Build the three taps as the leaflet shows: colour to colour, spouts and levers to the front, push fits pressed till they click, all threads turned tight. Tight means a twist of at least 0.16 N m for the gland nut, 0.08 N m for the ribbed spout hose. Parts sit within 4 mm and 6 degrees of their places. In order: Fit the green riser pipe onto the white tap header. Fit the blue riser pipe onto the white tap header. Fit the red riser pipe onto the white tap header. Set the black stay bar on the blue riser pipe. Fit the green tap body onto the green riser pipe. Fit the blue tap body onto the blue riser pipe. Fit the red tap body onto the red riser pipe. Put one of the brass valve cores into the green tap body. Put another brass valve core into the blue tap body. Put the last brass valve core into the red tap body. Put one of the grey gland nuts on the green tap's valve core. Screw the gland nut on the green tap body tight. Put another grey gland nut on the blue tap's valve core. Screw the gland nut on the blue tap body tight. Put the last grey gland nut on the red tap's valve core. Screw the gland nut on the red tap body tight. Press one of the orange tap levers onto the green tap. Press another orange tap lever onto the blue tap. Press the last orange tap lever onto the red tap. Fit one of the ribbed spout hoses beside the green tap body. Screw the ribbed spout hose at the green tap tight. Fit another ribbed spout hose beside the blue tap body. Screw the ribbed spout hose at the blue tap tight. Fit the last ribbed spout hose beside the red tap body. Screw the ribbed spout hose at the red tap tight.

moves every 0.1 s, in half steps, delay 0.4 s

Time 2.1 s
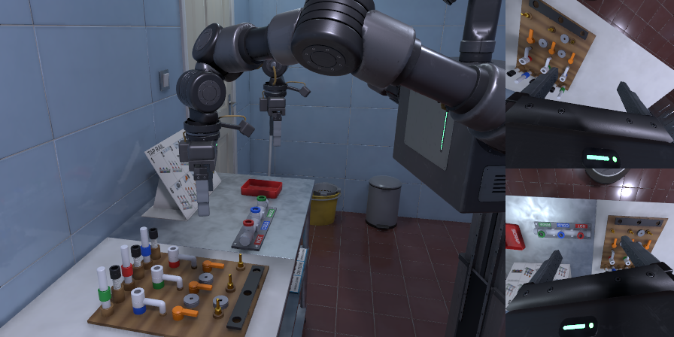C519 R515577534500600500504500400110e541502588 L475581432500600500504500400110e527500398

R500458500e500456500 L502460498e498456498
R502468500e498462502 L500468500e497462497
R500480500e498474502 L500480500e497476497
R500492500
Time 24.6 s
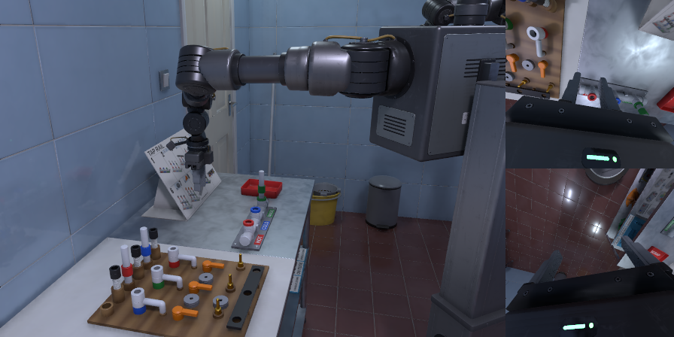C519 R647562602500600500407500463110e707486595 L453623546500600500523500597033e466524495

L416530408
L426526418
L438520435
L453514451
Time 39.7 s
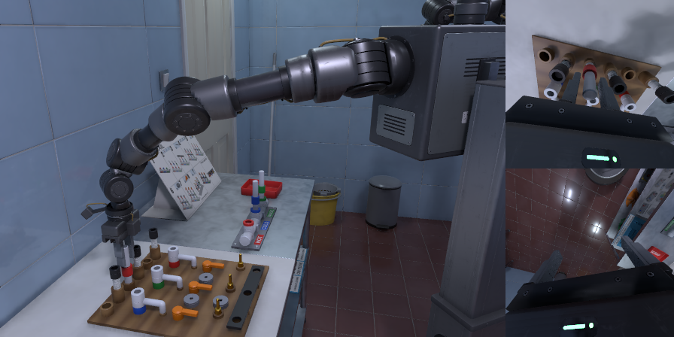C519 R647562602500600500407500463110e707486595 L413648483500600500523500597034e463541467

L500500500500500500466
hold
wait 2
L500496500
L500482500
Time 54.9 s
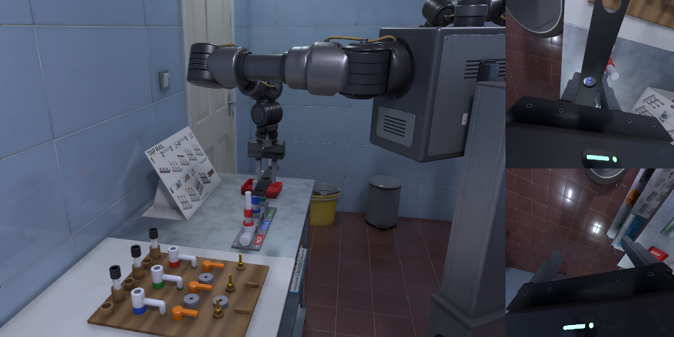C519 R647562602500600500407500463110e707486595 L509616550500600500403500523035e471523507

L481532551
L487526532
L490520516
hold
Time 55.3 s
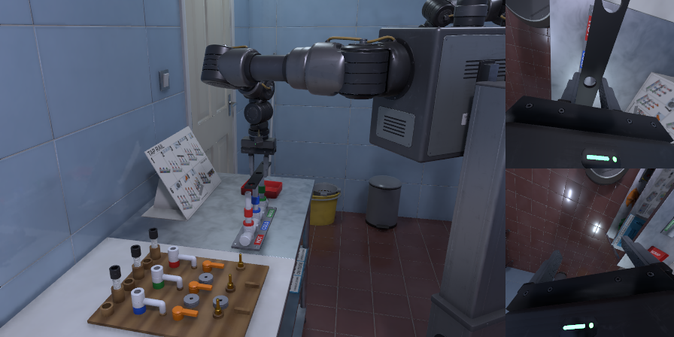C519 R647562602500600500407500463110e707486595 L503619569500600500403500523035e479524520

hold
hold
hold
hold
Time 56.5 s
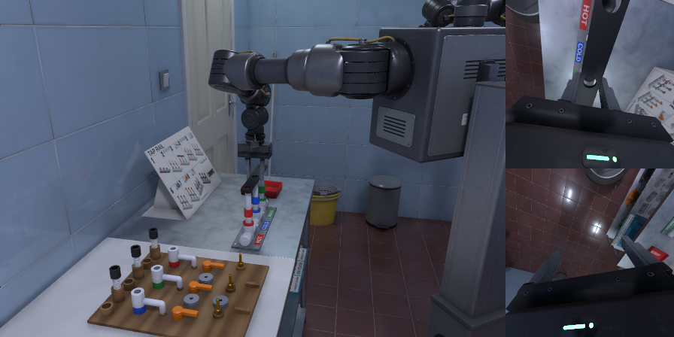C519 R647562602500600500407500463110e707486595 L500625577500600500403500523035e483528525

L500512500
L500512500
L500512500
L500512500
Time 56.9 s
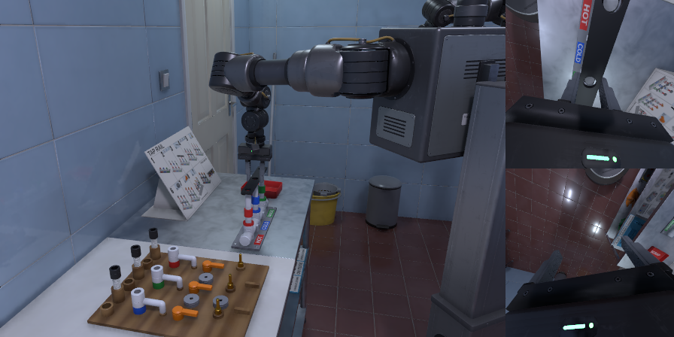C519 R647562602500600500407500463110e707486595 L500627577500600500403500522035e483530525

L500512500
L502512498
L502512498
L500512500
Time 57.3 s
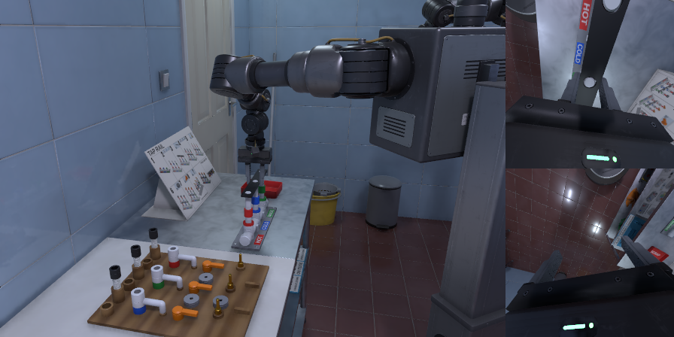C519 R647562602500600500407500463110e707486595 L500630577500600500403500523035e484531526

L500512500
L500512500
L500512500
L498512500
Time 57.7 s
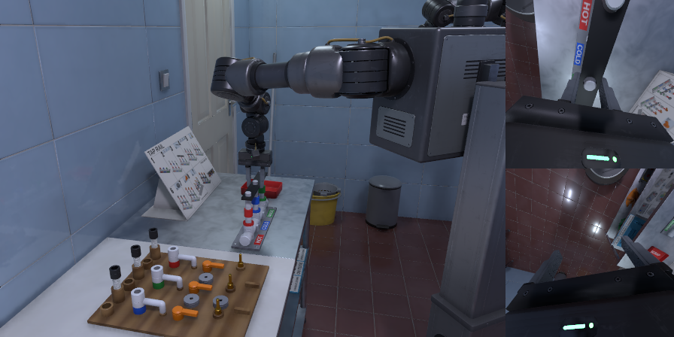C519 R647562602500600500407500463110e707486595 L500632576500600500403500522035e484533526

L500512498
L500512498
L500510500500498500500
L500510502
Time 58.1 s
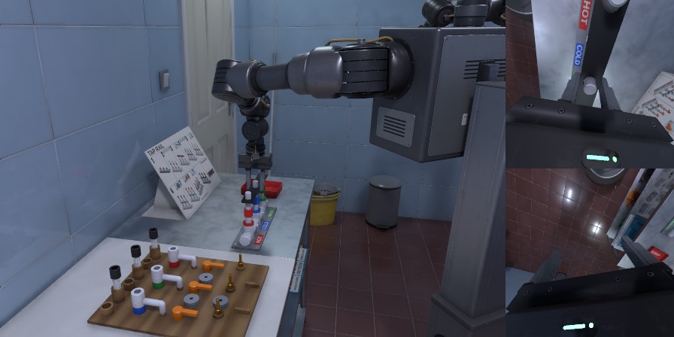C519 R647562602500600500407500463110e707486595 L500635577500600500403500522035e485535526

L500510502
L500512500
L500512498
L500514498
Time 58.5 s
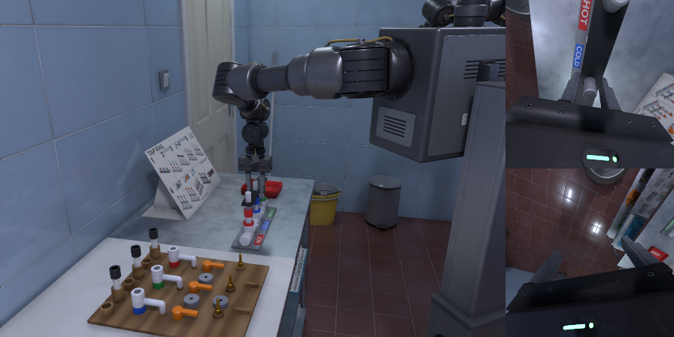C519 R647562602500600500407500463110e707486595 L500637576500600500402500522035e485537526

L500512500
L500512500
L500510500
L500512500
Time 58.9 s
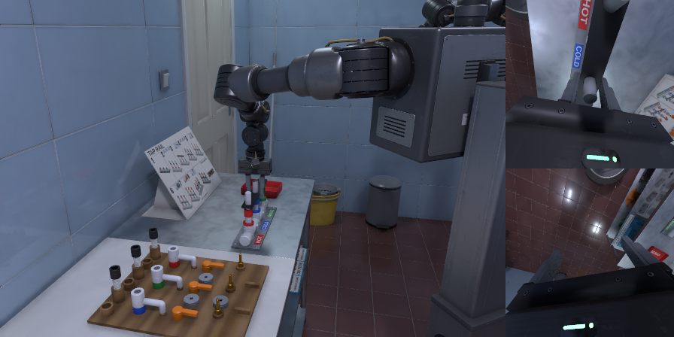C519 R647562602500600500407500463110e707486595 L500639577500600500402500522035e486538527

L500500500
hold
hold
hold
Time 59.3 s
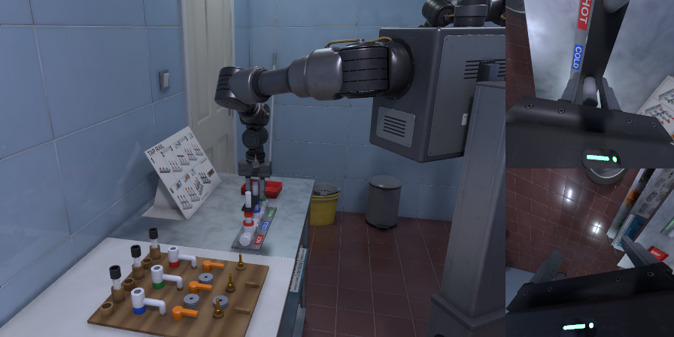C519 R647562602500600500407500463110e707486595 L500642577500600500402500522035e486540527

hold
hold
L500500500500500500517
hold
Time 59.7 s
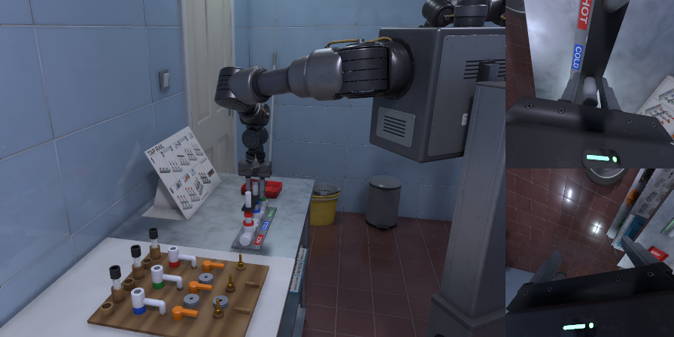C519 R647562602500600500407500463110e707486595 L500642577500600500402500522035e486540527

hold
hold
L500494498
L500480498
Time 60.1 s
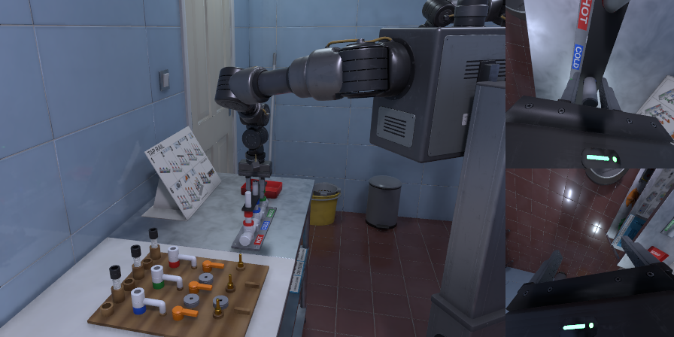C519 R647562602500600500407500463110e707486595 L500642577500600500402500522037e486540527

L500462498
L498444498500502500500
L494432490500504500500
L482424478498512500500
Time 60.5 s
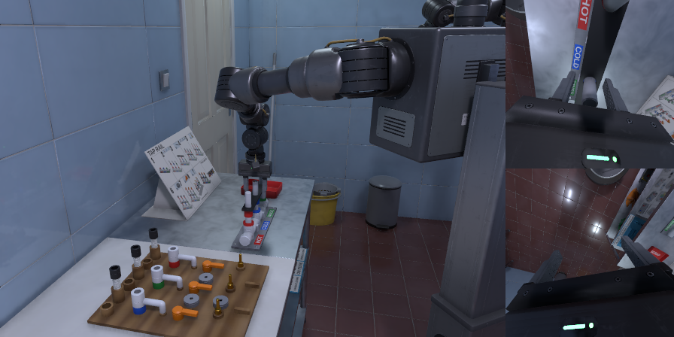C519 R647562602500600500407500463110e707486595 L500642577500600500402500522052e486540527

L470428461498520500500
L455442441500528500500
L443462422500536498500e445460425
L431482405498546500500
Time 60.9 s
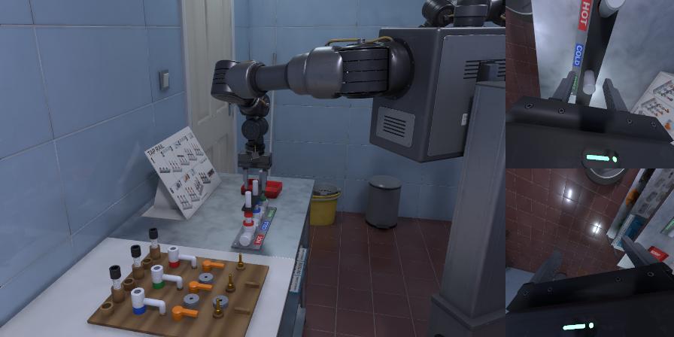C519 R647562602500600500407500463110e707486595 L500634576500600501403499523052e483534525

L422494395498552500500
L419502390500554500500
L419508390500554500500
L419512392500554500500
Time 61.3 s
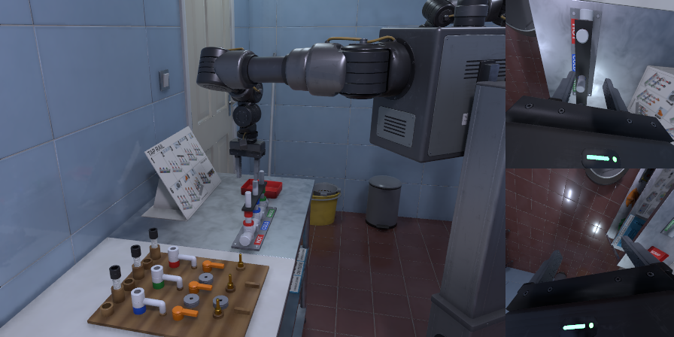C519 R647562602500600500407500463110e707486595 L492620566500600501408499540052e475525513

L421518393498554500500
L421526393498554500500e482504402
L422534395500552500500e487504409
L424542398500552500500e494518413
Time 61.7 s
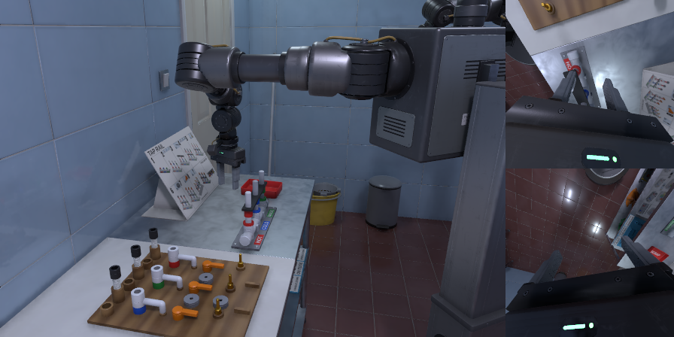C519 R647562602500600500407500463110e707486595 L477620545500600500428500569052e465522492

L426550398500550500500
L428556400500550502500
L429562405500548502500
L430568407500548500500
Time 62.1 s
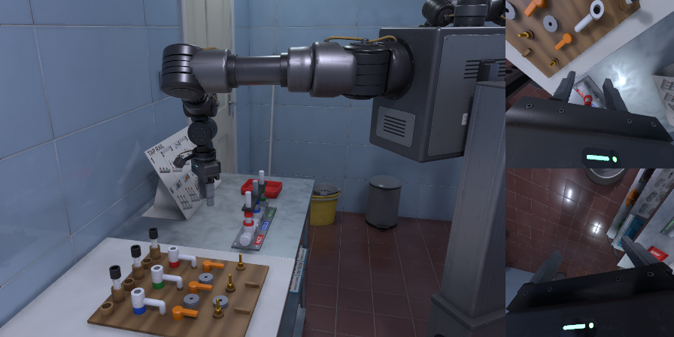C519 R647562602500600500407500463110e707486595 L463624526500600500453500588052e461523473

L433568412500544500500
L443562422500540500500
L452554436502532502500e505530487
L465540455502524502500e504528493
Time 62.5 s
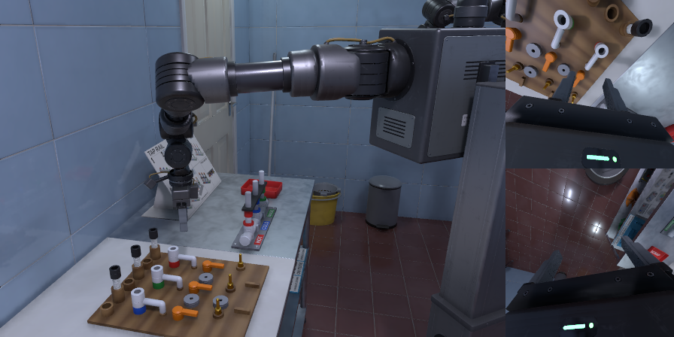C519 R647562601500600500407500463110e707486595 L447636504500600499489501599052e461528459

L477528466500516502500
L489514485
L497504495500504500500
hold
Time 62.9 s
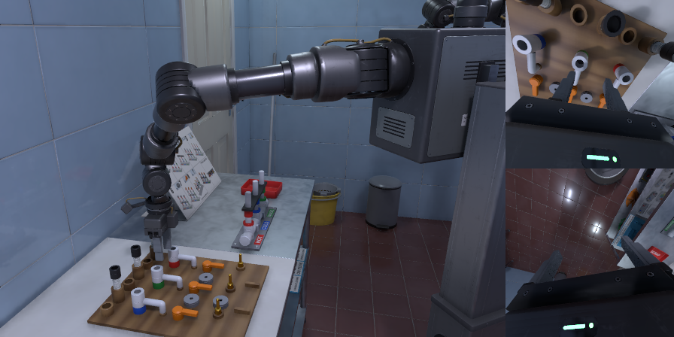C519 R647562602500600500407500463110e707486595 L436648489501600500516500599052e462533456

hold
hold
L500508500500498500492
L502516500
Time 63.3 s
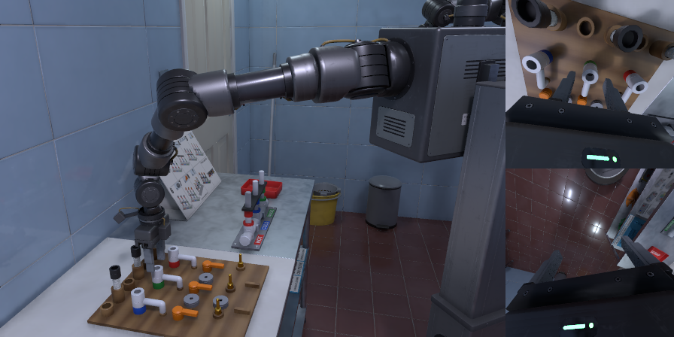C519 R647562602500600500407500463110e707486595 L432652485500600500524500597052e462535456

L502530500
L502536500
L500542500
L502540500502500500500
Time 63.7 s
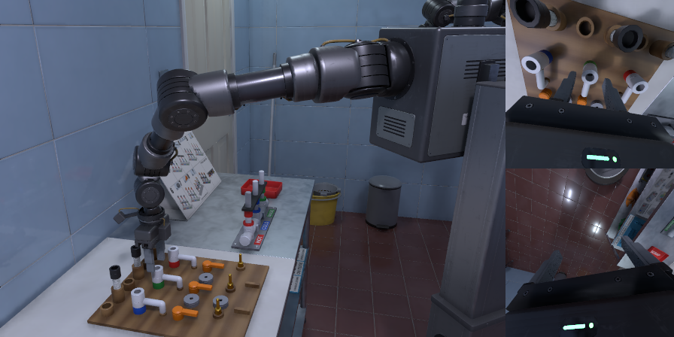C519 R647562602500600500407500463110e707486595 L432653485500600500523500597044e462536456

L500534500
L500524500
L500514500
hold
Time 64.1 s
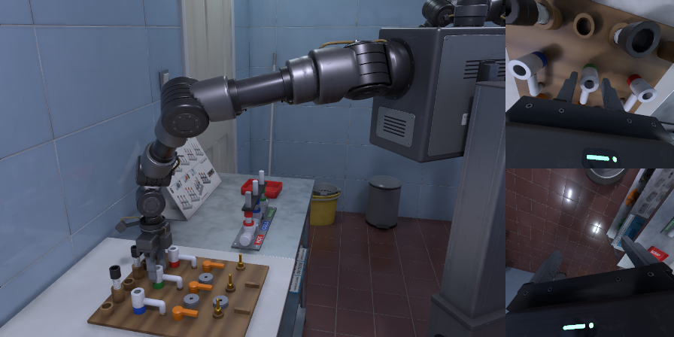C519 R647562602500600500407500463110e707486595 L433660485500600500523500597044e463540460

hold
hold
L500498498500500500460
L500500500500500500460
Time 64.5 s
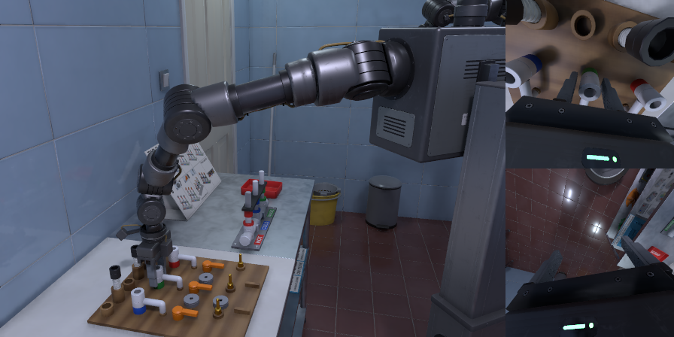C519 R647562602500600500407500463110e707486595 L433664485500600500523500597044e463544462

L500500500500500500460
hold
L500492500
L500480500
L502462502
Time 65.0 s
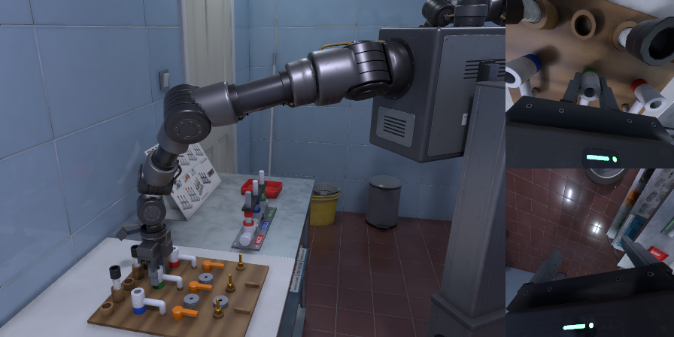C519 R647562602500600500407500463110e707486595 L433664485500600500523500597031e463544462

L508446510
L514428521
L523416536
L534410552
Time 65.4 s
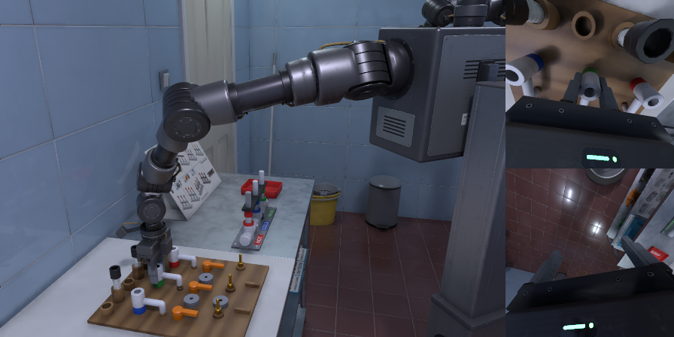C519 R647562602500600500407500463110e707486595 L433662485500600500523500597031e463543461

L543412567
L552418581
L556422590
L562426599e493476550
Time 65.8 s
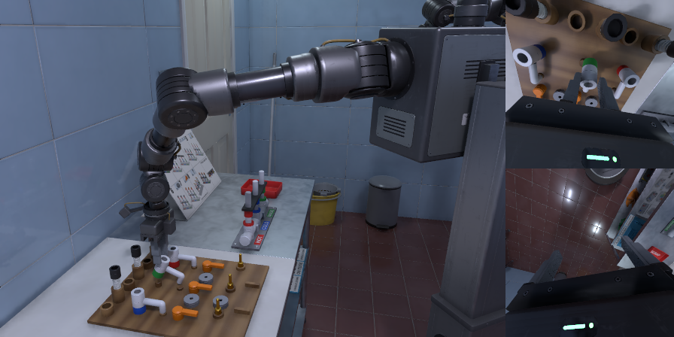C519 R647562601500600500407500463110e707486595 L436648490500600501523500597031e462535455

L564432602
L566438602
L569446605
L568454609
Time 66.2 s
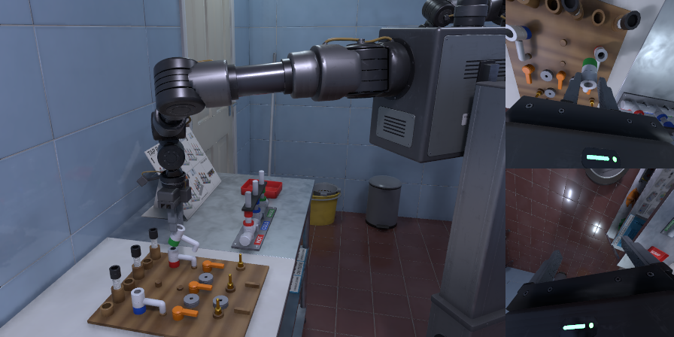C519 R647562602500600500407500463110e707486595 L446632506500600501523500597030e462529456

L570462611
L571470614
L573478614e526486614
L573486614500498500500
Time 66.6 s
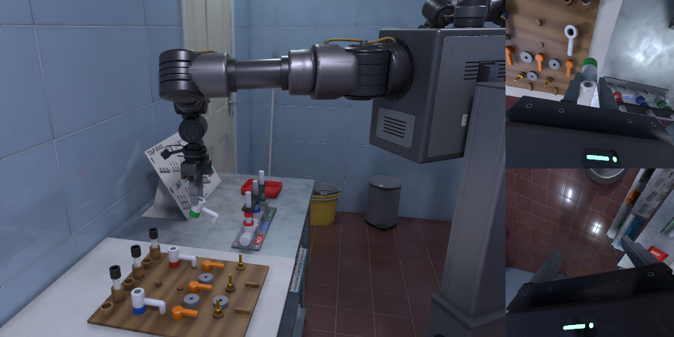C519 R647562602500600500407500463110e707486595 L459620526500600500523500597030e461525469

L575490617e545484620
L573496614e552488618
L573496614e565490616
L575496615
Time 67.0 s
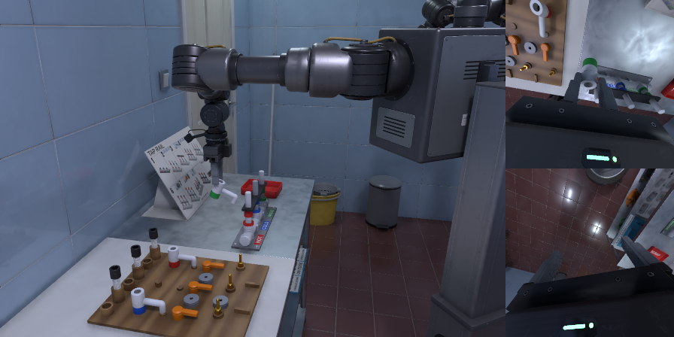C519 R647562602500600500407500463110e707486595 L472615548500600500523500597030e464523490

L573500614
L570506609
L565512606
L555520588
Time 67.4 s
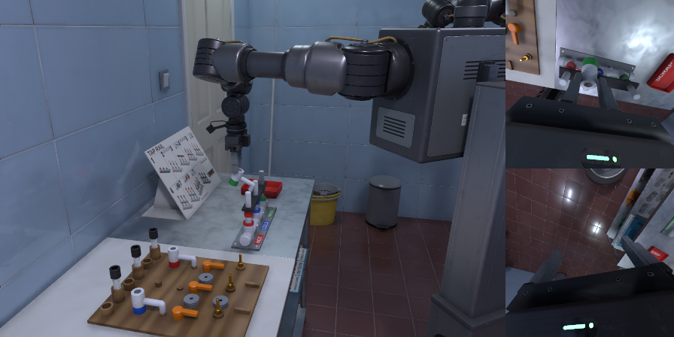C519 R647562602500600500407500463110e707486595 L487614571500600500522500597030e474520513

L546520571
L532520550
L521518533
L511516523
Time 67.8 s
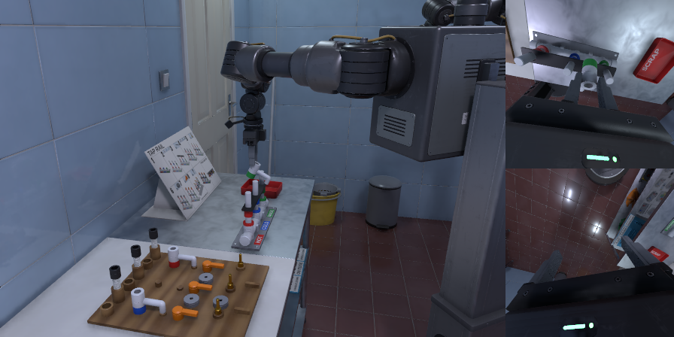C519 R647562602500600500407500463110e707486595 L500615592500600500523500597029e491523534

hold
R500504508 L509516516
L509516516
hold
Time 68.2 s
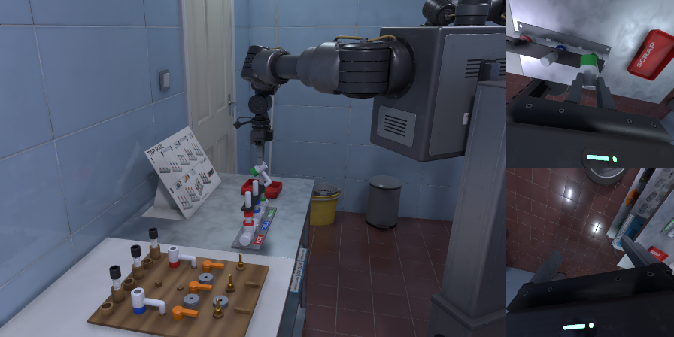C519 R647561601500600500407500463110e707486595 L505618600499600498522502598024e504527544

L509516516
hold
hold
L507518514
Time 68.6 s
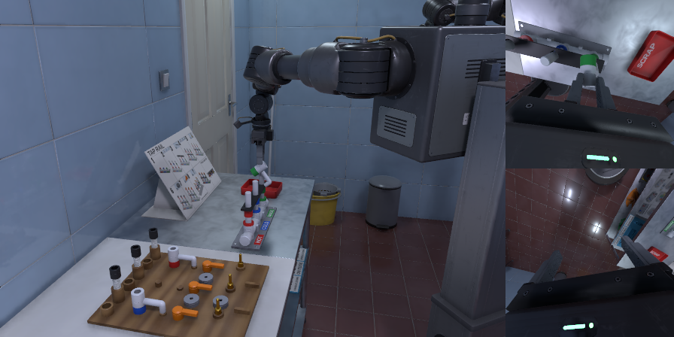C519 R647562601500600500407500463110e707486595 L505618600499600498521503598024e507527545

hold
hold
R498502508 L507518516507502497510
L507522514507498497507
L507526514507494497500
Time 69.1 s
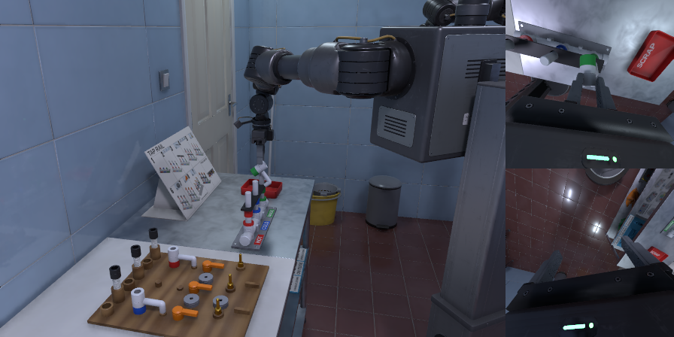C519 R647561601500600500407500463110e707486595 L505618600499600497521503598024e507527546

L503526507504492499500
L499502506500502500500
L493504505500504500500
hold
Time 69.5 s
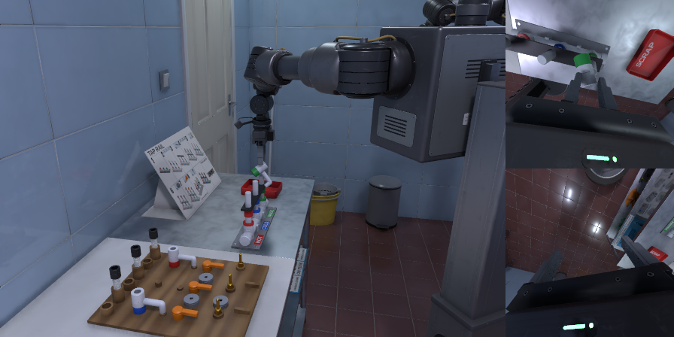C519 R647561601500600500407500463110e707486595 L507619601499600499520502598034e507527546

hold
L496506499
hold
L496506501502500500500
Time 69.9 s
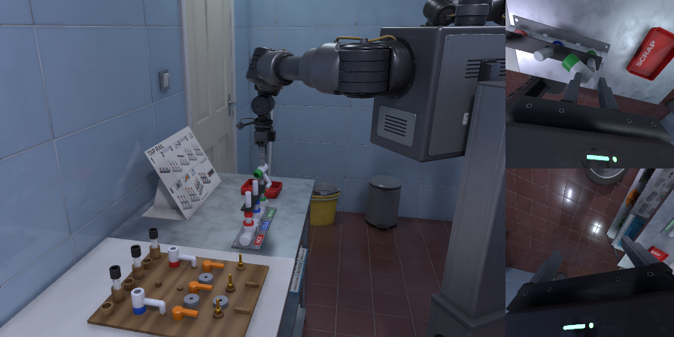C519 R648562601500600500407500463110e707486595 L507619602500600498520502598031e508528546

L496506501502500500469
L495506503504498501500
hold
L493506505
